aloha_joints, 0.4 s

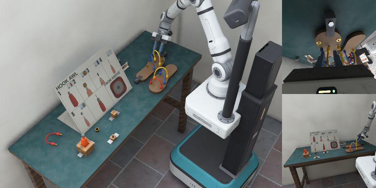R joints 12 34 110 40 66 -137, 511 41 69, -19 64 -74, -98 -18 10, 27. Torso joints 430. Base. Camera -571 1290 1486, 48 -49 -73, -73 -69 -2
[0.204, 0.592, 1.915, 0.700, 1.150, -2.386, 0.25, 0.430, 0.000, 0.000, 0.000]

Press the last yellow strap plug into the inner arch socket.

[0.183, 0.670, 1.875, 0.713, 1.209, -2.339, 0.25, 0.430, 0.000, 0.000, 0.000]
